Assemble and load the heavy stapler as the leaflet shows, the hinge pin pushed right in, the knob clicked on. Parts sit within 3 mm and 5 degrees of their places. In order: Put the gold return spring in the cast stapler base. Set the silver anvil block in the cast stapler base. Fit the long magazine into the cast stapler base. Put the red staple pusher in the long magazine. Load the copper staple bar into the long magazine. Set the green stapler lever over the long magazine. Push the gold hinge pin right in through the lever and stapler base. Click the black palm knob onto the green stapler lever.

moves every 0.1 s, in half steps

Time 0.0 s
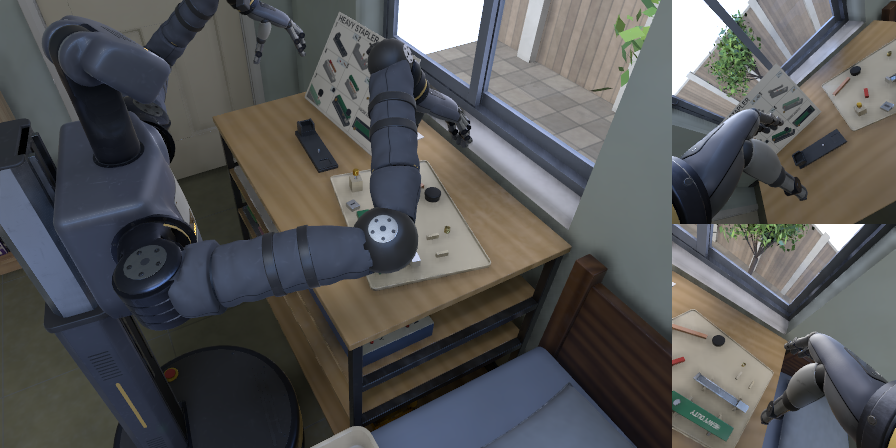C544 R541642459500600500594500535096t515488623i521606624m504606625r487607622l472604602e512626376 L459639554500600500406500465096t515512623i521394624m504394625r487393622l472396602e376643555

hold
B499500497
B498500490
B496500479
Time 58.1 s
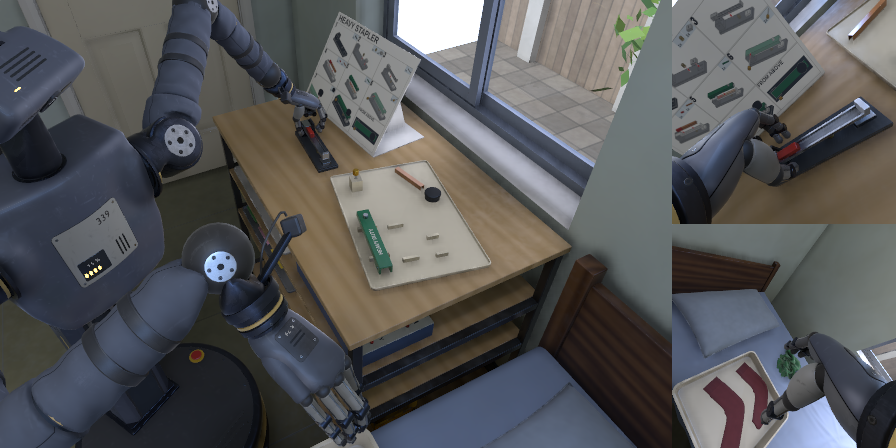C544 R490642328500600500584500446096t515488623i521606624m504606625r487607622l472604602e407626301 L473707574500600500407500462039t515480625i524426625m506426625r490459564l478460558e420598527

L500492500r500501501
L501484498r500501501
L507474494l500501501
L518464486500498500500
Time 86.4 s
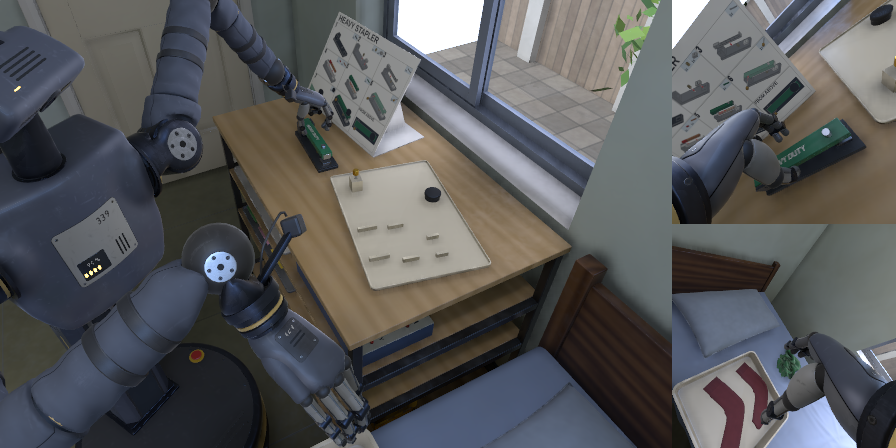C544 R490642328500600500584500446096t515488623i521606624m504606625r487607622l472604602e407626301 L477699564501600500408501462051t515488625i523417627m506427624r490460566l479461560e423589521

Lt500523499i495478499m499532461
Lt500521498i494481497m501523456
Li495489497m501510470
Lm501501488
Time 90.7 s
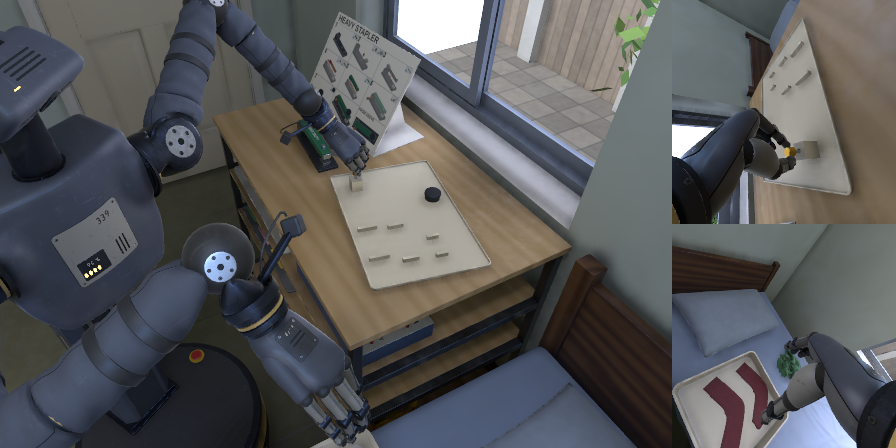C544 R490642328500600500584500446096t515488623i521606624m504606625r487607622l472604602e407626301 L505702517534591525441500581005t515470625i516442627m506457574r490460566l479461560e426597526

Lt500492497i501509496m500500498r500500498l500499498
Lt501486496i502514494m501500497r500500497l501500497
Lt502484495i502514494
Lm500500497r500500497l501499497
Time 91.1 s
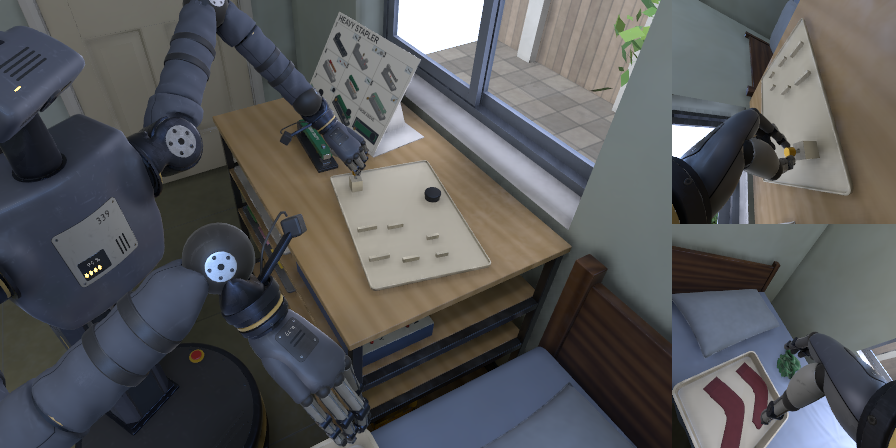C544 R490642328500600500584500446096t515488623i521606624m504606625r487607622l472604602e407626301 L505702517534591525441500581004t515469624i516444625m507457571r490460564l479461557e426597526

Li502514495m500500497r500500497l501500497
Lm500500497
Lm500500497r500500497l500500498
hold
L500498500i503515494m500500497r500500497l500500498
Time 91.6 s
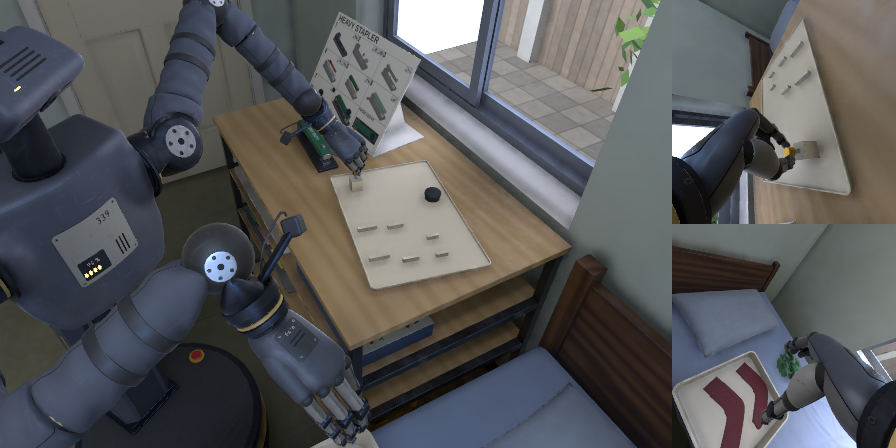C544 R490642328500600500584500446096t515488623i521606624m504606625r487607622l472604602e407626301 L505702517534591525441500581003t515468624i516443626m507456568r490460560l479461554e426597526

L500492500
L500484500m500500497r500499498l500499498
L500472500
L498458499
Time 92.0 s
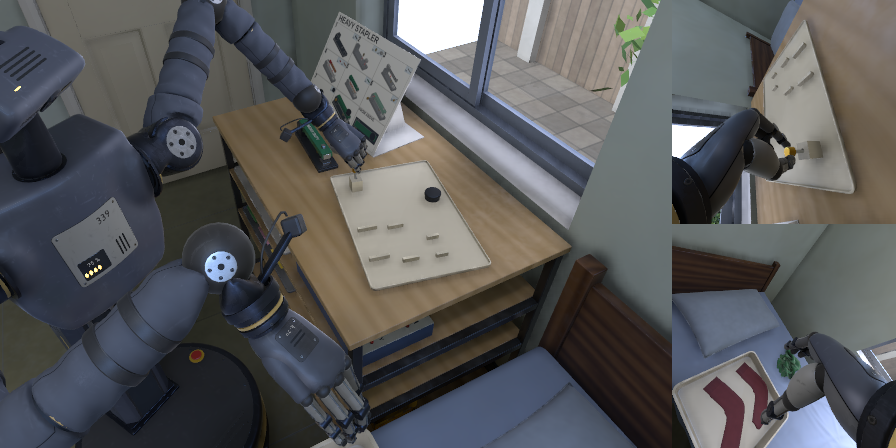C544 R490642328500600500584500446096t515488623i521606624m504606625r487607622l472604602e407626301 L505700517534591525441500581003t515468624i517443626m507456565r491459558l479460552e426594524

L496450503499498502500m500499498r499499499l500499499
L495448506498492504500
L488456512496480509500
L480468519491470515500t503486496r500499499l500499500
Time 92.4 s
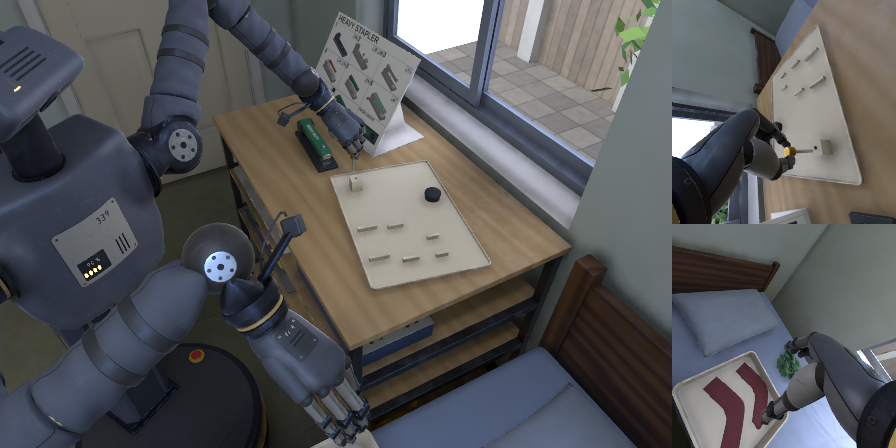C544 R490642328500600500584500446096t515488623i521606624m504606625r487607622l472604602e407626301 L504690518531592525437500578004t515468624i517443626m507455563r490458557l478459551e425584516

L473480529486458520500
L468490536483448523500
L466494539480444524500
L465494541478444523500
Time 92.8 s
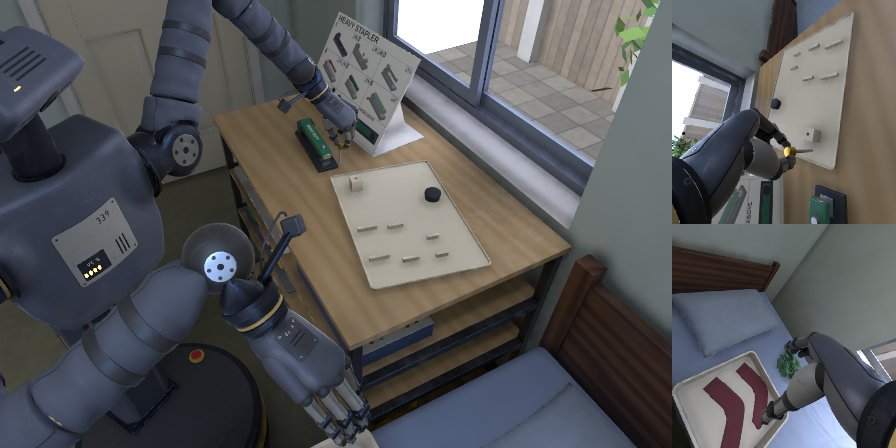C544 R490642328500600500584500446096t515488623i521606624m504606625r487607622l472604602e407626301 L496686525505598520413495549004t516468624i517443626m507455563r490458556l478458551e432575505

L463494542475444519500
L463496542475444517500
L463498542474442514500
L461500541473442511500
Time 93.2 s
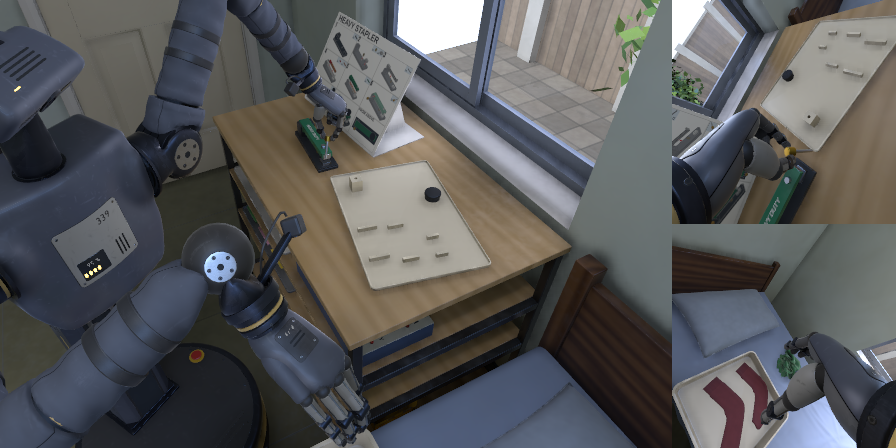C544 R490642328500600500584500446096t515488623i521606624m504606625r487607622l472604602e407626301 L487685534488599498401488510004t516468624i517443626m507455563r490458556l478458551e440574499

L458500542472444507500
L458500542471444504500
L458500542471442502500
L458502542471442500500
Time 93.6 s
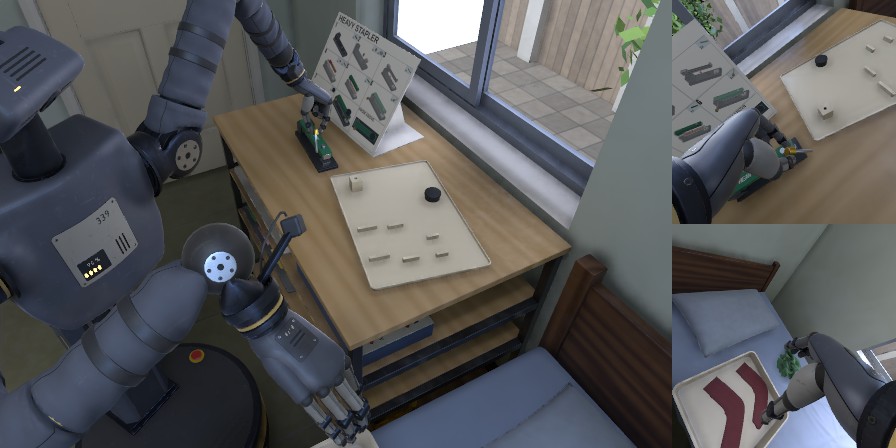C544 R490642328500600500584500446096t515488623i521606624m504606625r487607622l472604602e407626301 L479685542491596472406483471004t516468624i517443626m507455563r490458556l478458551e442577501

L457502540472442498500
L455502539472444494500
L454502538474444490500
L454502536475442488500e482514525
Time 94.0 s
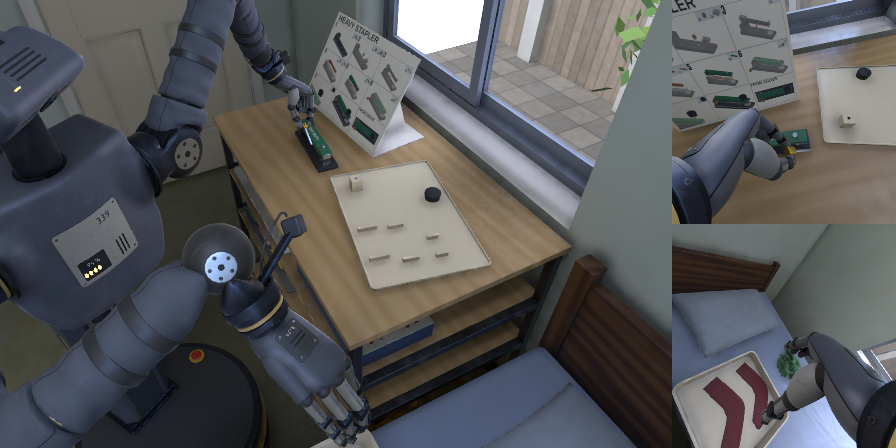C544 R490642328500600500584500446096t515488623i521606624m504606625r487607622l472604602e407626301 L470685550512587453425477438004t516468624i517443626m507455563r490458556l478458551e439580507

L455502534475442486500
L455504534478442485500
L455506534479442484500
L454512532481442480500
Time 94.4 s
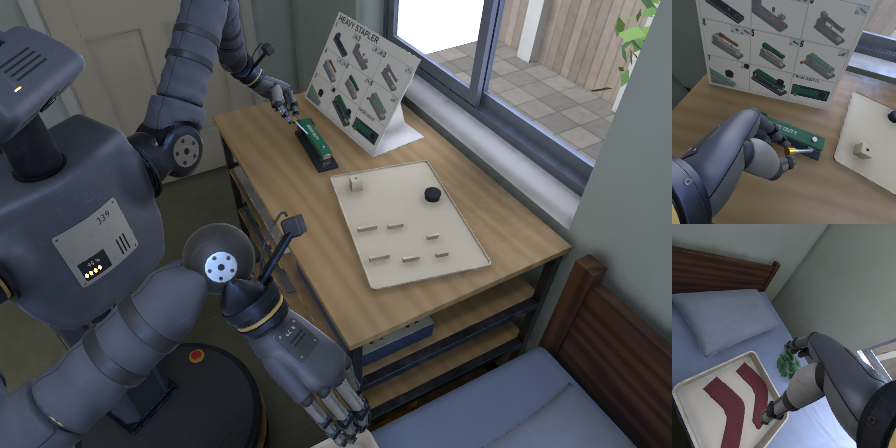C544 R490642328500600500584500446096t515488623i521606624m504606625r487607622l472604602e407626301 L461685557543575450455471416004t516468624i517443626m507455563r490458556l478458551e433582512

L455522530483442479500e483522527
L455530530486442478500e489528528
L458540529489442477500e473532534
L459546527490440478500
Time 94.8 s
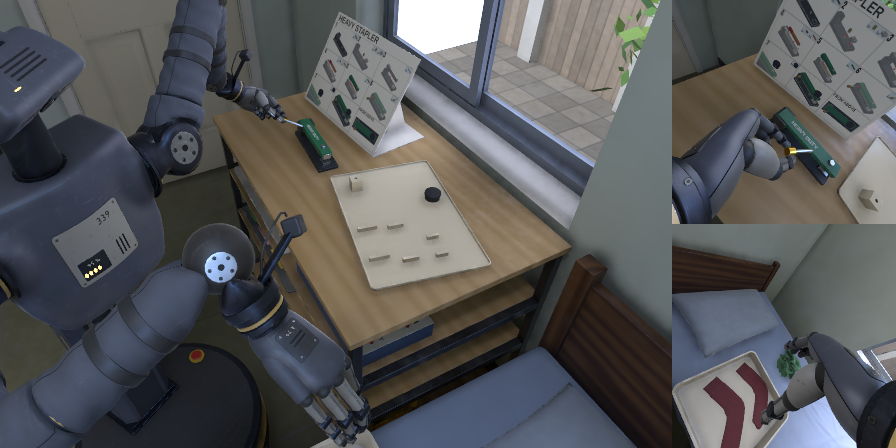C544 R490642328500600500584500446096t515488623i521606624m504606625r487607622l472604602e407626301 L453691564574560469489465407004t516468624i517443626m507455563r490458556l478458551e428588519

L457546526493440477500
L460546525496442476500t503485496i501514495r500499500
L469548523497448479500
L483546523498454481500
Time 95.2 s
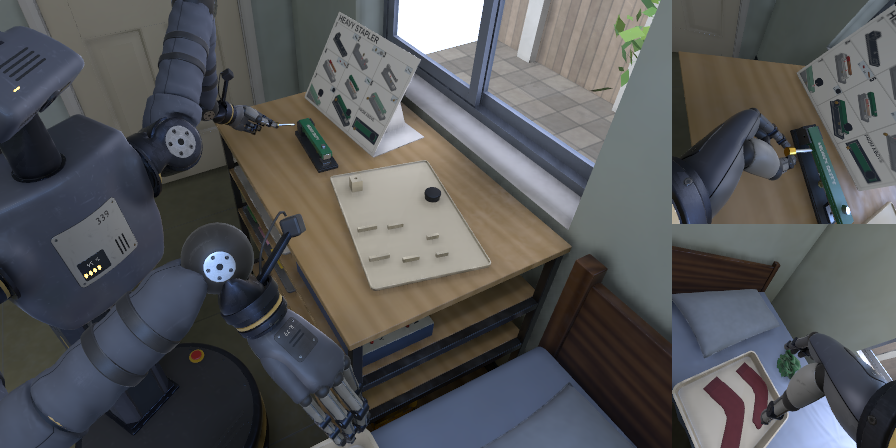C544 R490642328500600500584500446096t515488623i521606624m504606625r487607622l472604602e407626301 L445701571589545501521460411004t516468624i516443626m507455563r490457556l478458551e420597527

L498542519500468487500
L509534513499482493500
L513522510499492497500
L511512505
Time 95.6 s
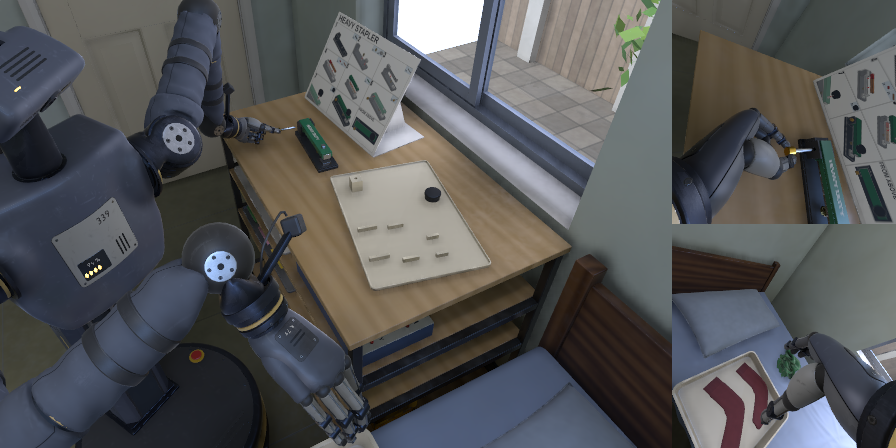C544 R490642328500600500584500446096t515488623i521606624m504606625r487607622l472604602e407626301 L446708575591539516533457416004t517468624i516443626m507455563r490457556l478458551e420605531

L505506503
hold
hold
hold
hold
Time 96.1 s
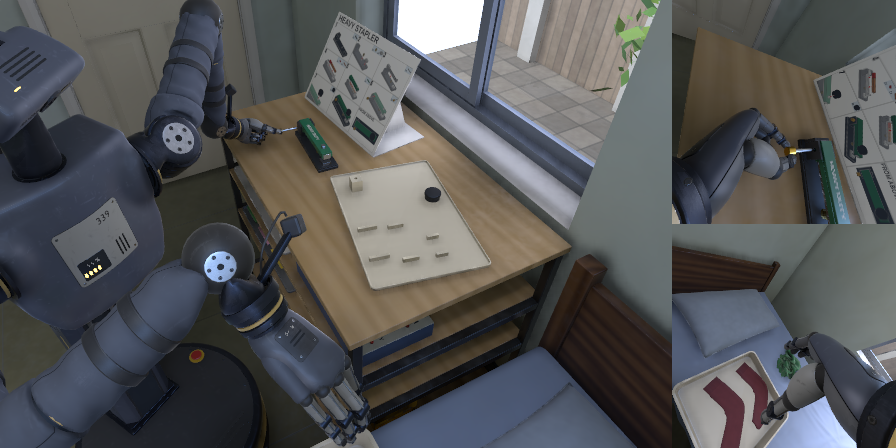C544 R490642328500600500584500446096t515488623i521606624m504606625r487607622l472604602e407626301 L447709576591539516533458416004t517468624i516443626m507455563r490457556l478458551e421606531

L505496503503500499500e554510497
L507498503504500495500e629540487
L502508501502502492500t501487495i503516494e632564487
L500512500502502492500e573560494
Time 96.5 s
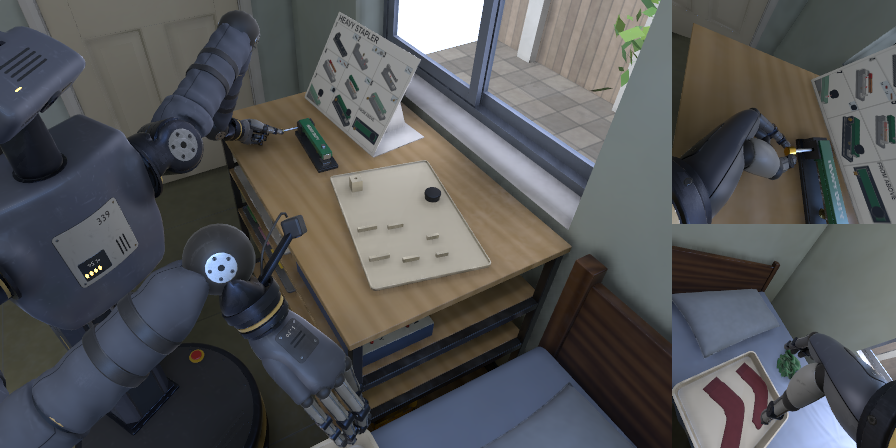C544 R491643327500600500584500446096t515488623i521606624m504606625r487607622l472604602e407626301 L448710576592536516531458415004t517468624i516443626m507455562r490457556l478458551e440614529

L501504503502500492500e529532498
L501500503503500495500e516518499
L504498502e512510497
L508498502e511504496
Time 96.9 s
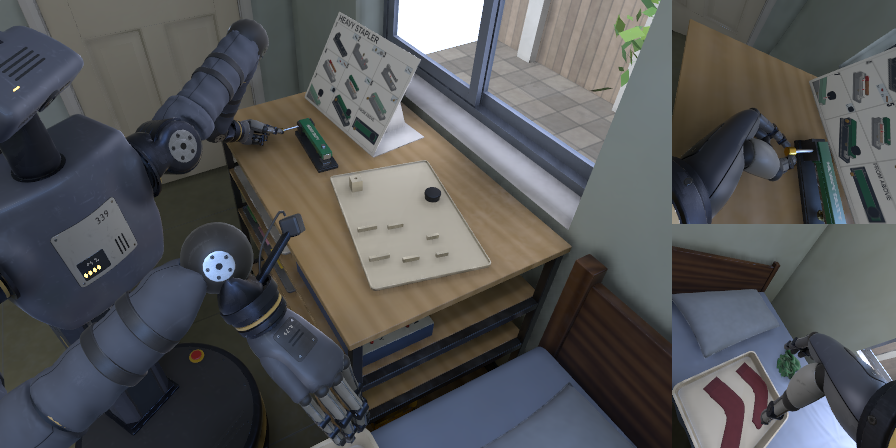C544 R490642328500600500584500446096t515488623i521606624m504606625r487607622l472604602e407626301 L448709577593532516529458414004t516468624i516443626m507455562r490457556l478458551e445618529

L508502502e511504496
Le511504496
L506500501
hold
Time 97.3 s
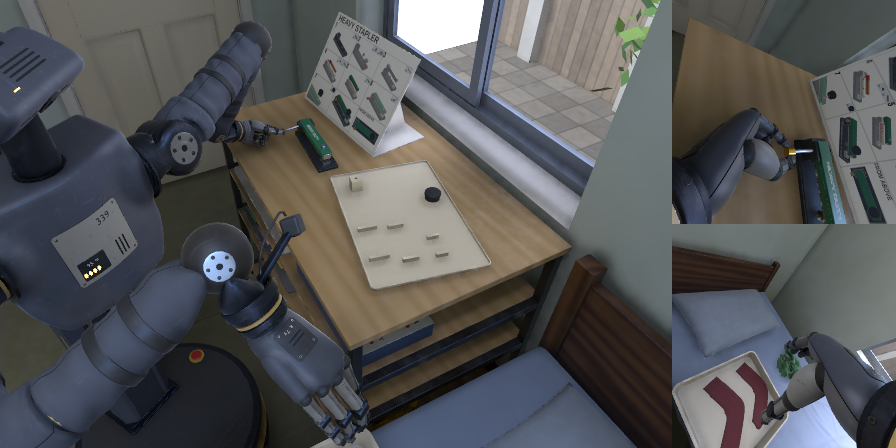C544 R490642328500600500584500446096t515488623i521606624m504606625r487607622l472604602e407626301 L449710577593533516530458414004t515468624i516443626m507455563r490457556l478458551e447619528

hold
hold
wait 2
L502500501e507504499
L500500500e512508497
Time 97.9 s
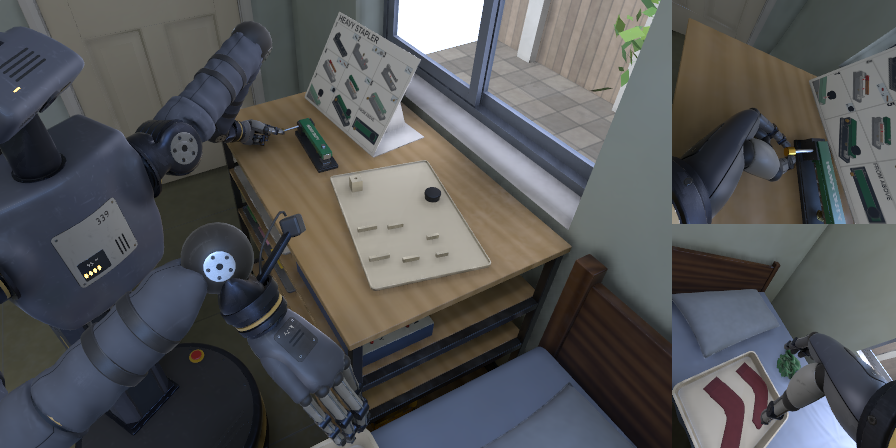C544 R490642328500600500584500446096t515488623i521606624m504606625r487607622l472604602e407626301 L449710577593533516530458414004t516468624i516443626m507455562r490457556l478458551e447620528

L498500499e510510498
L495500496e511506496
L493498497500498500500e511508496
L493498497e508508497
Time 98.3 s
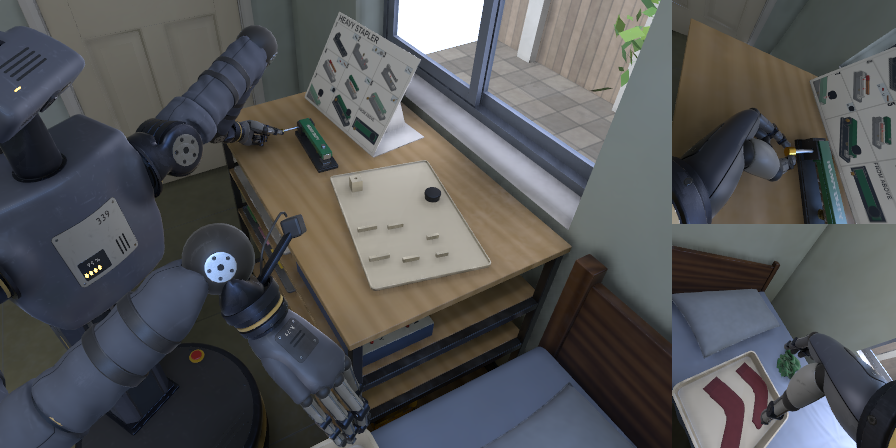C544 R490642328500600500584500446096t515488623i521606624m504606625r487607622l472604602e407626301 L448710576593533516530458414004t516468624i516443626m507455562r490457556l478458551e450622527

hold
hold
L498500499
hold
hold
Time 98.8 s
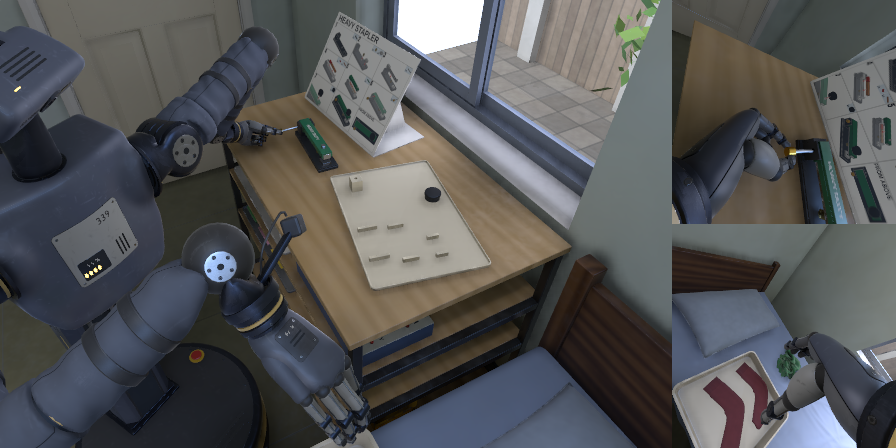C544 R490642328500600500584500446096t515488623i521606624m504606625r487607622l472604602e407626301 L447709576593532517530458414004t516468624i516443626m507455562r490457556l478458551e450622527

L500500500
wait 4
L502500501498498504500
L504500502497496505500e505484494
L504498500498498504500e507492494
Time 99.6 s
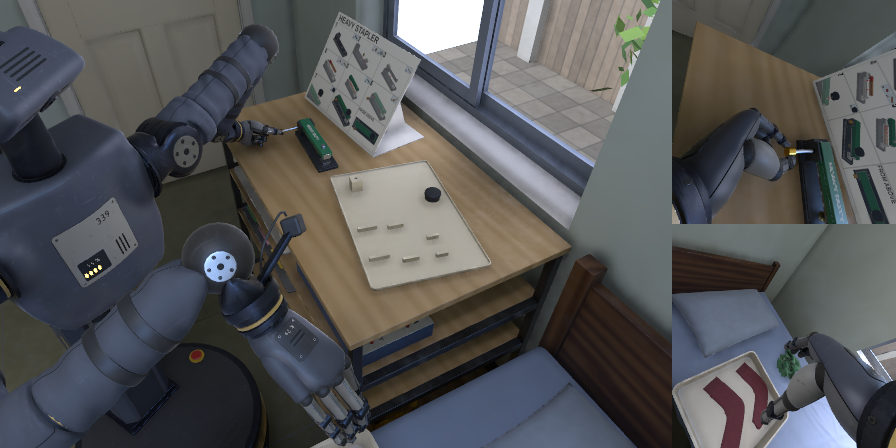C544 R490642328500600500584500446096t515488623i521606624m504606625r487607622l472604602e407626301 L448710576592535518533458415004t516468624i516443626m507455562r490457556l478458551e450620527

L505498503498500504500e507494494
L507498503
L507500503
L504500502
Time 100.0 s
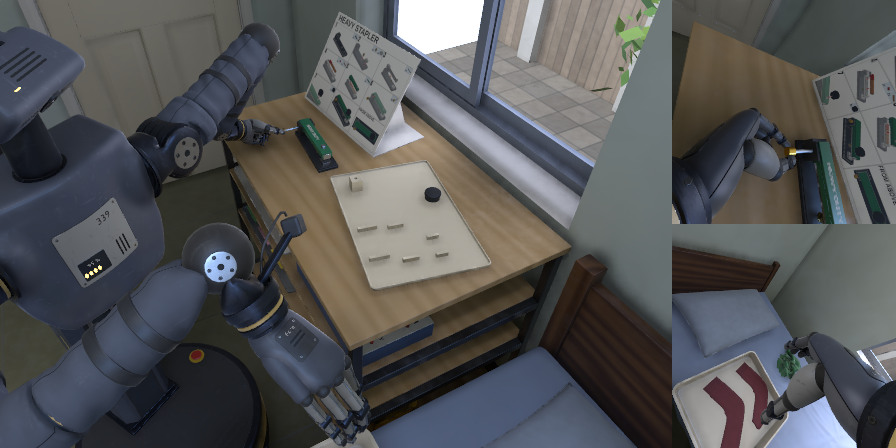C544 R490642328500600500584500446096t515488623i521606624m504606625r487607622l472604602e407626301 L449710577592536518533458416004t516468624i516443626m507455562r490457556l478458551e451619526

L504500502
hold
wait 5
L502498501
L505498503
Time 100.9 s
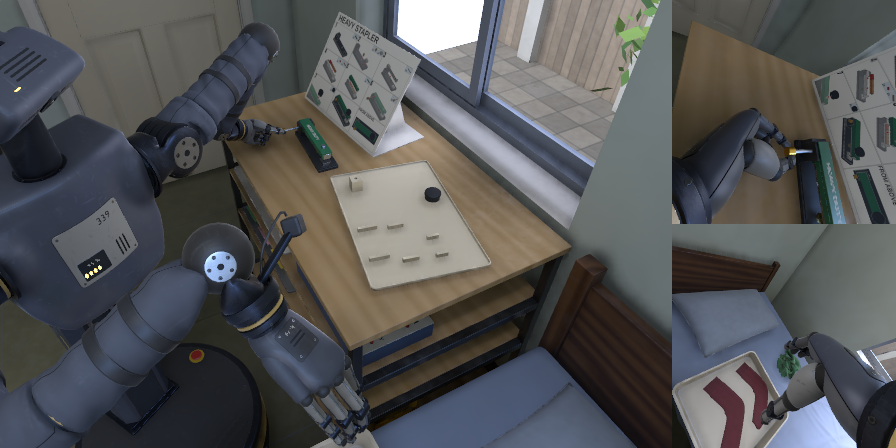C544 R490642328500600500584500446096t515488623i521606624m504606625r487607622l472604602e407626301 L450710577592536518533458416004t516468624i516443626m507455563r490457556l478458551e451619526

L510500502
L510500502
L509498504
L509498504
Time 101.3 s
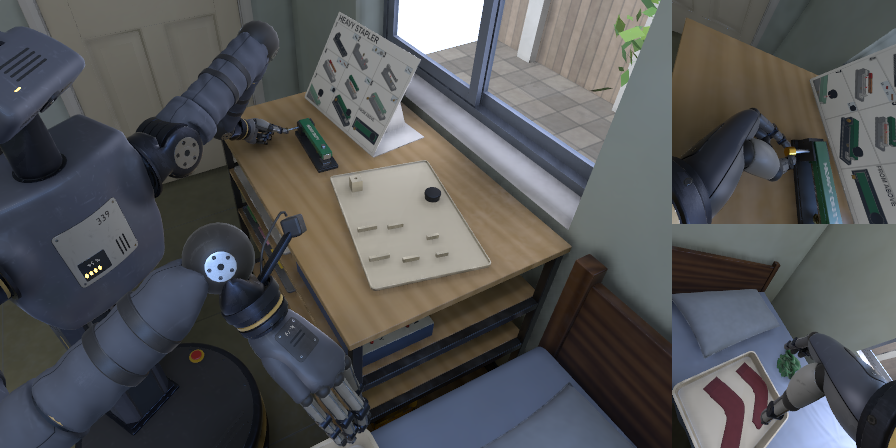C544 R490642328500600500584500446096t515488623i521606624m504606625r487607622l472604602e407626301 L452709578592536518533458416004t516468624i516443626m507455562r490457556l478458551e451618526

L509500504
L509500504501500498500
L512500503
L510500502
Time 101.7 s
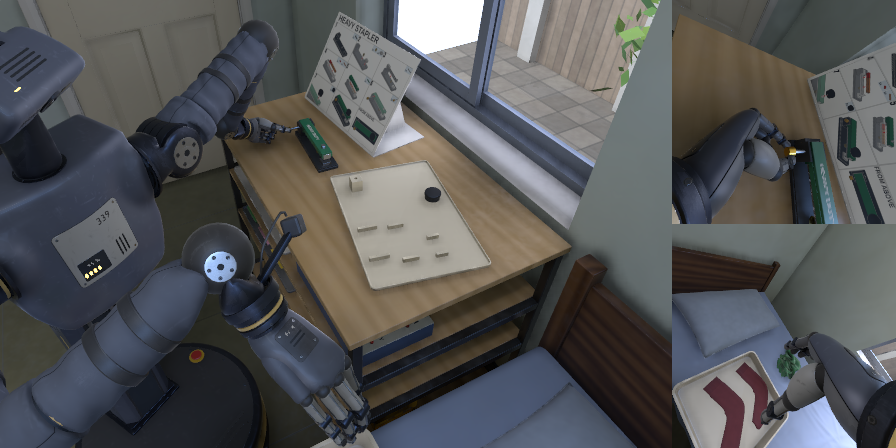C544 R490642328500600500584500446096t515488623i521606624m504606625r487607622l472604602e407626301 L454710579592535518533458416004t516468624i516443626m507455562r490457556l478458551e451618526

L509498504
L509498504
L510500502
L510500502
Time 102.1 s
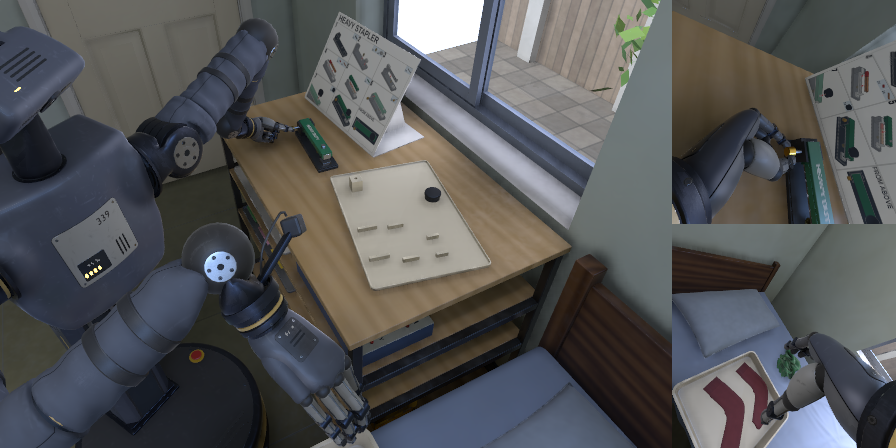C544 R490642328500600500584500446096t515488623i521606624m504606625r487607622l472604602e407626301 L456709579592535518533458415004t516468624i516443626m507455562r490457556l478458551e451617525

L509500504
L509498504
L509498504
L511498505
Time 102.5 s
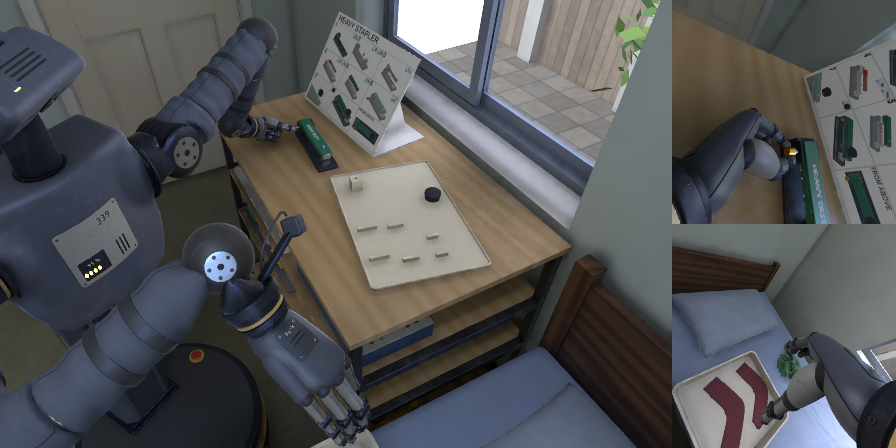C544 R490642328500600500584500446096t515488623i521606624m504606625r487607622l472604602e407626301 L458709580592535518533458416004t516468624i516443626m507455563r490457556l478458551e451616525

L512500503
L510500502
L505498503
L504498502
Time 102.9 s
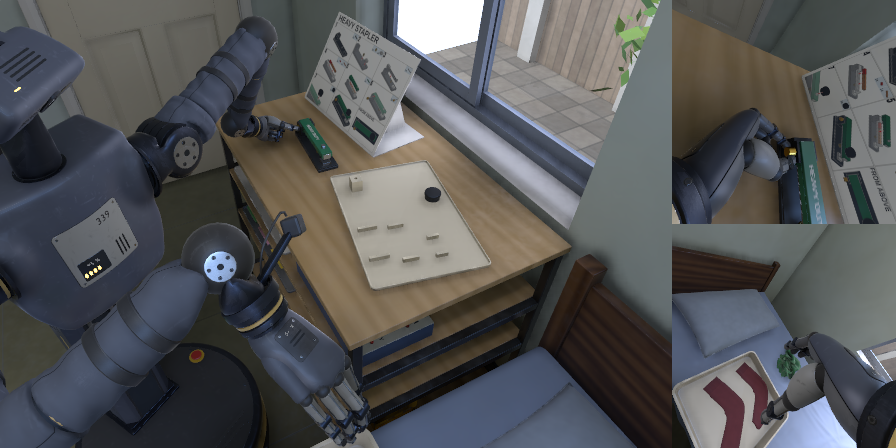C544 R490642328500600500584500446096t515488623i521606624m504606625r487607622l472604602e407626301 L460709581592536518533458416004t516468624i516443626m507455562r490457556l478458551e451615525

hold
hold
hold
hold
hold
L500500500500500500500
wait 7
Lt501490498i501511496
Lt500497499i500503499
L500500500t500501500i500499500
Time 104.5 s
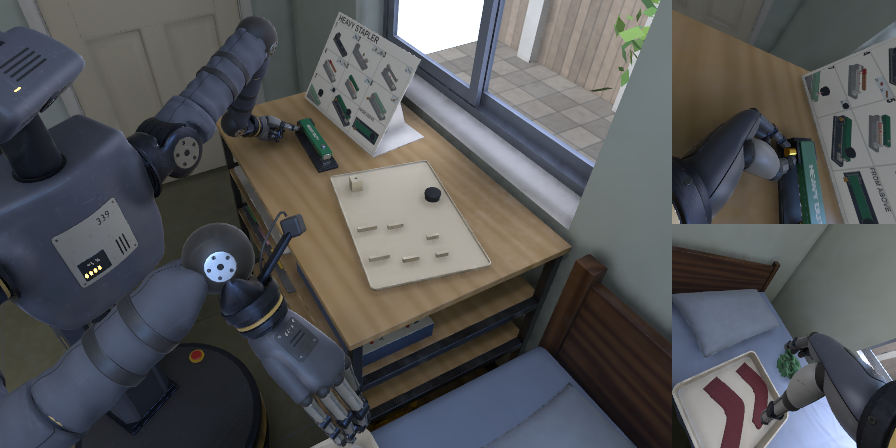C544 R490642328500600500584500446096t515488623i521606624m504606625r487607622l472604602e407626301 L460709581592536518533458416005t516469624i516443626m507455562r490457556l478458551e451615525

Lt500502500i500497500
Lt500503500i500497500
Lt500504500i499495500m500500501
Lt500513500i499483499m500500502r500500503l500500503
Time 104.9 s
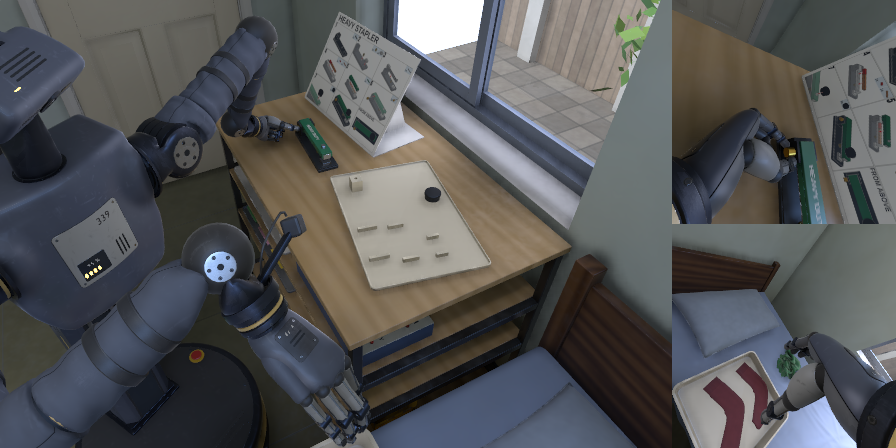C544 R490642328500600500584500446096t515488623i521606624m504606625r487607622l472604602e407626301 L460709581592536518533458416010t516472624i516440626m507455563r490457556l478458551e451615525

Lt500520500i500471498m500501507r500502506l501502505
Lt500525500i500471499m500501504r500501504l501503506
Lt500516500i500483500m500501508r500502505l500502503
Lt500507500i500495501m500500506r500502503l500500502
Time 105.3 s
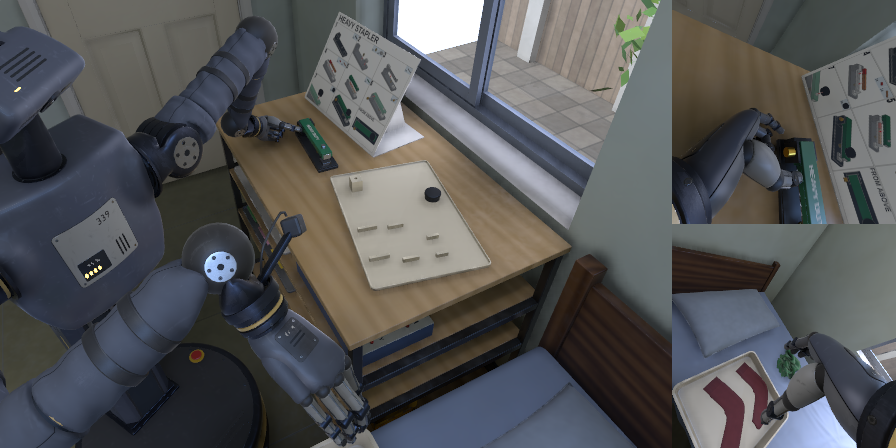C544 R490642328500600500584500446096t515488623i521606624m504606625r487607622l472604602e407626301 L460710581592536518533458416048t515496624i515409625m507457569r490458562l479461557e451615525

Lr500502503l500500502
Lr500500502
Lr500500502
Ll501500501
L496496498
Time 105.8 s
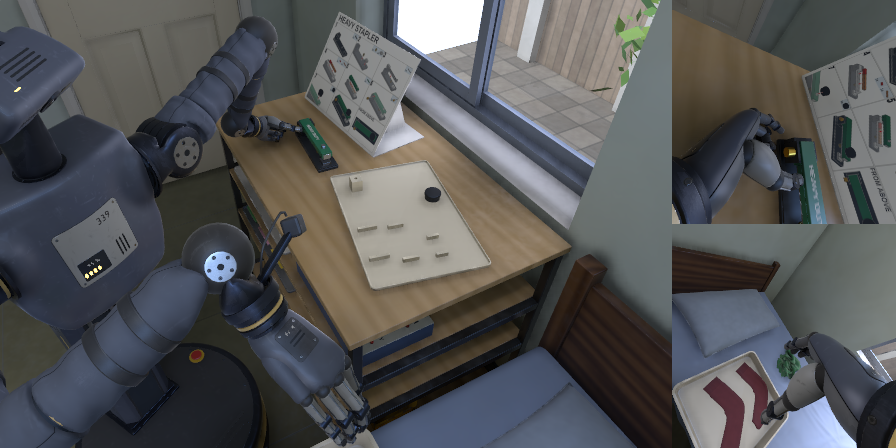C544 R490642328500600500584500446096t515488623i521606624m504606625r487607622l472604602e407626301 L460710581592536518533458416049t515497624i515410626m507456574r490460566l479461559e451615525

L489492495
L477488492
L469482486502502501500
L475474477501508503500
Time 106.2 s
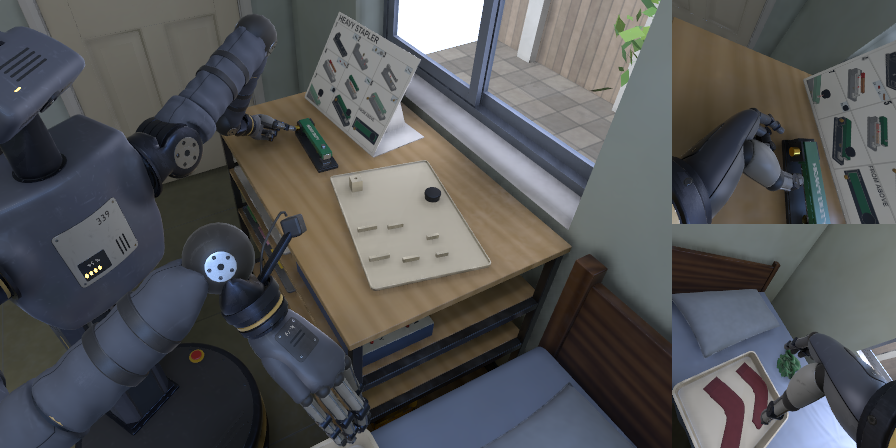C544 R490642328500600500584500446096t515488623i521606624m504606625r487607622l472604602e407626301 L455706578592536517532458415049t515497624i515410626m507456574r490460566l479460559e450614525

L491464472501518507500
L519454465502532514500
L547444460504544520500
L569436455505552522500
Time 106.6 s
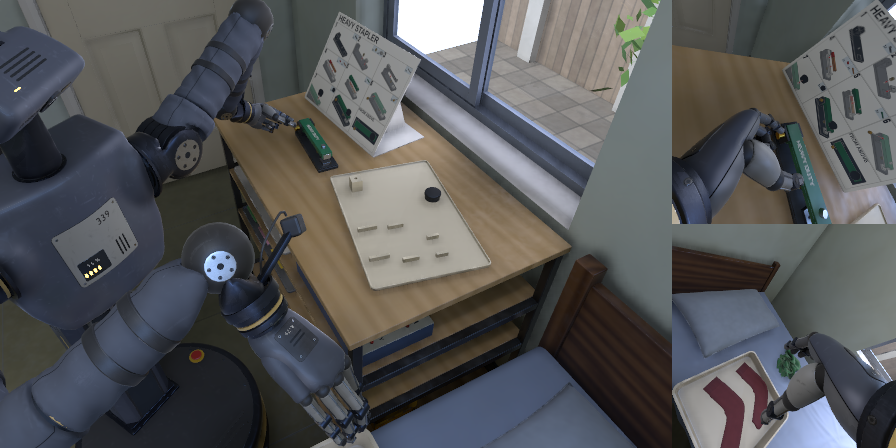C544 R490642328500600500584500446096t515488623i521606624m504606625r487607622l472604602e407626301 L461696570588547495514463408049t515497624i515410626m507456574r490460566l479460559e450603520

L582434452507558523500
L587440450511560525500e520438439
L590452449512560526500e527452438
L591468447515560525500e527466446
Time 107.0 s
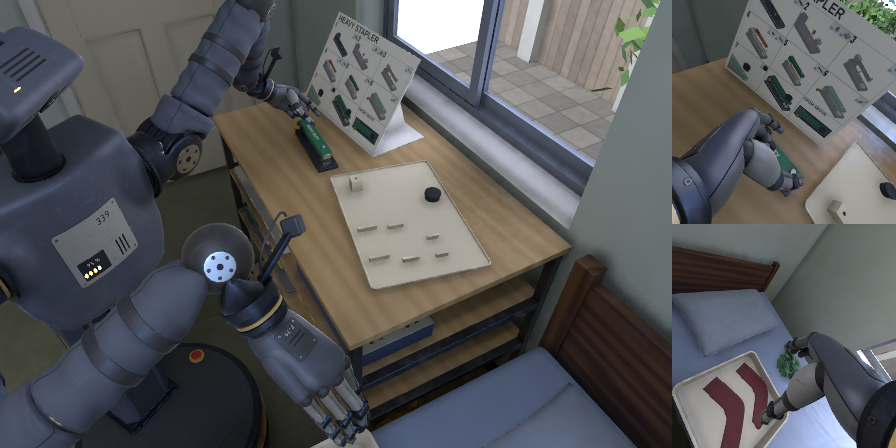C544 R490642328500600500584500446096t515488623i521606624m504606625r487607622l472604602e407626301 L479685558568563464479470407049t515497624i515410626m507456574r490460566l479460559e454589507

L591480447517560521500e528478454
L591490447519558520500e529488456
L592496444520558518500e531494457
L593496442524558515500e533498458
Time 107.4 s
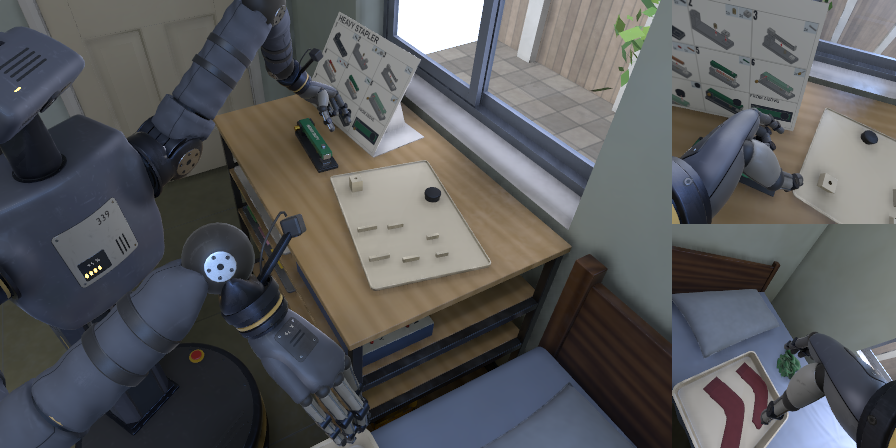C544 R490642328500600500584500446096t515488623i521606624m504606625r487607622l472604602e407626301 L498684545538578451444477420049t515497624i515410626m507456574r490460566l479460559e460586497

L593496442525558514500e534500456
L594496440525558512500e534504456
L595496438527556508500e534506456
L593498437529556505500e534508456
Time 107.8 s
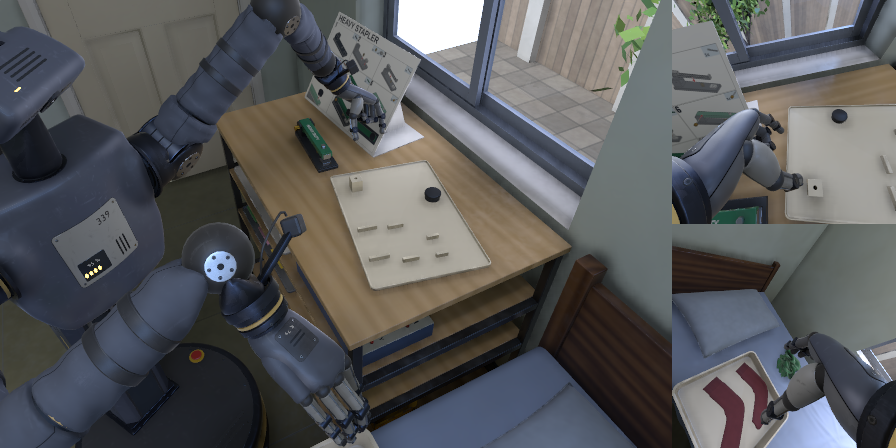C544 R490642328500600500584500446096t515488623i521606624m504606625r487607622l472604602e407626301 L517684532511590457416485447049t515497624i515410626m507456574r490460566l479460559e468587488

L591502437530556503500e533514458
L592514435530556501500e522514477
L593526433531556499500e508512506
L592536435529556494500e501518531
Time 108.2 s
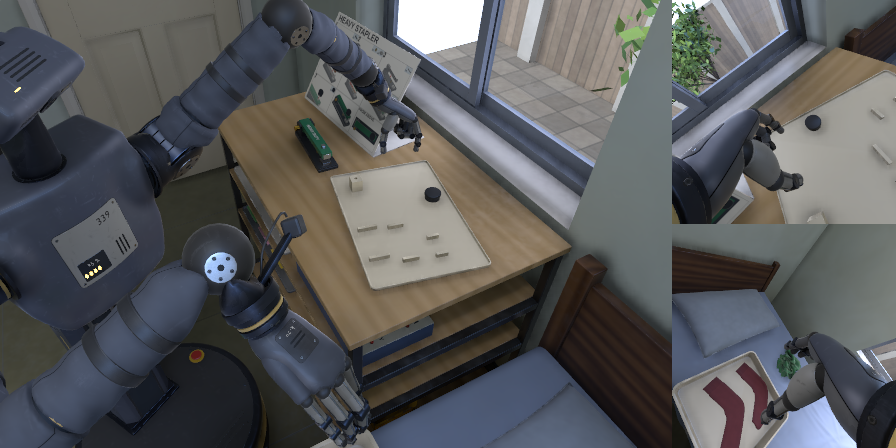C544 R490642327500600500584500446096t515488623i521606624m504606625r487607622l472604602e407626301 L537689519495597478402492485049t515497624i515410626m507456574r490460566l479460559e473590483

L590542436529554489500e514534526
L582548441526550488500
L570552449523542489500
L547550465515528492500
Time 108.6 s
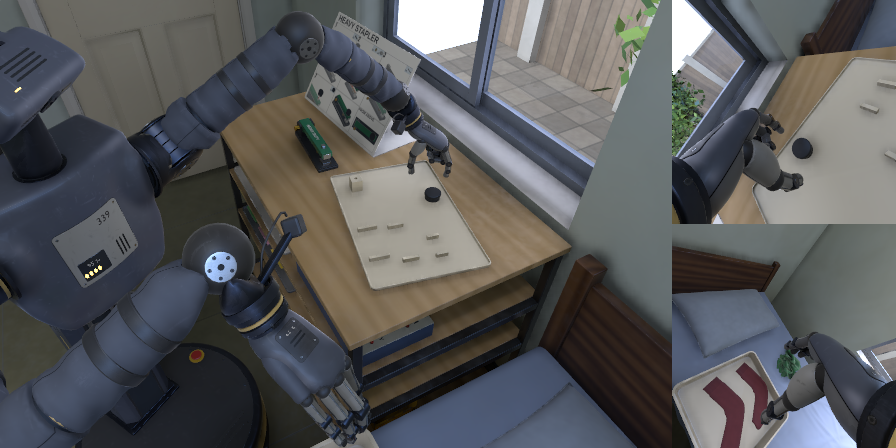C544 R490642327500600500584500446096t515488623i521606624m504606625r487607622l472604602e407626301 L554699507498600498402499519049t515497624i515410626m507456574r490460566l479460559e478599486

L527542480509516495500
L511530492504508497500
L501518498
hold
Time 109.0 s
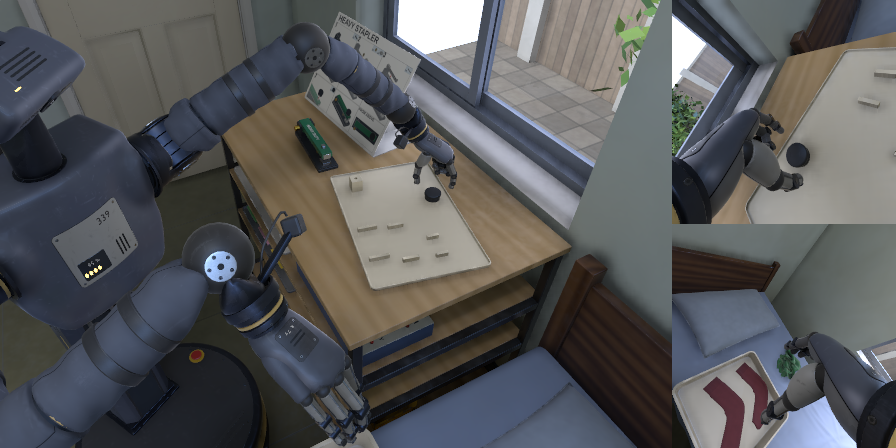C544 R490642328500600500584500446096t515488623i521606624m504606625r487607622l472604602e407626301 L556705506499600500403499524049t515497624i515410626m507456574r490460566l479460559e481605487

hold
hold
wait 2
L499506502t500495500i500504500
L499510502
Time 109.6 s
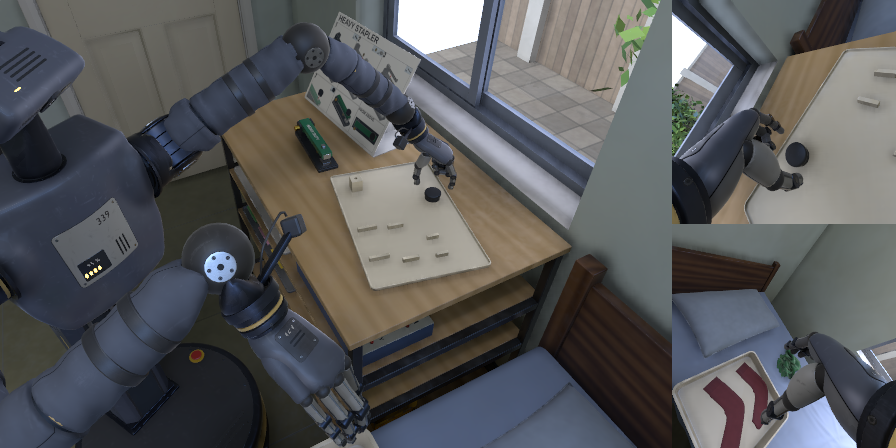C544 R490642328500600500584500446096t515488623i521606624m504606625r487607622l472604602e407626301 L556705506500600500403500524048t516496624i515410626m507456574r490460566l479460559e480605488

L500518500i500504500
L500522500501500498500t500496500i500504500
L497526501t500496500i500504500
L498524499t500496500i500504500
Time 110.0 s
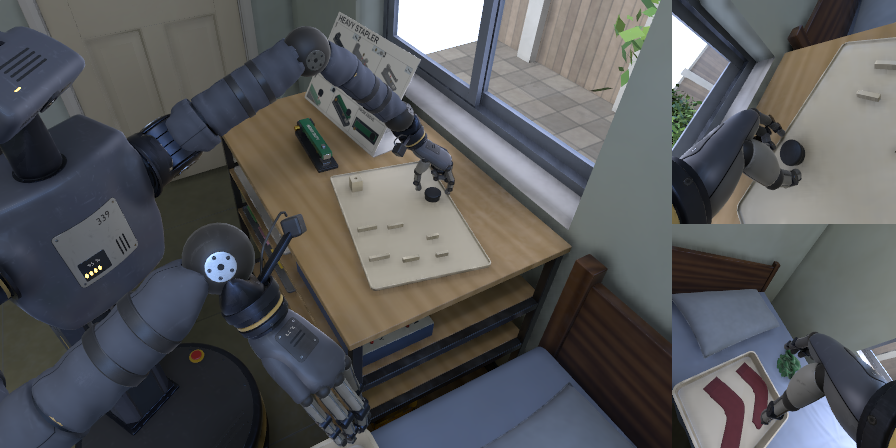C544 R490642328500600500584500446096t515488623i521606624m504606625r487607622l472604602e407626301 L556711506500600500403500524038t515490624i515417626m507456574r490460566l479460559e481608490

L500518500t500496500i500504500
L500510500i500505500
L500506500t500497500i500505500
Lt500497500i500505500
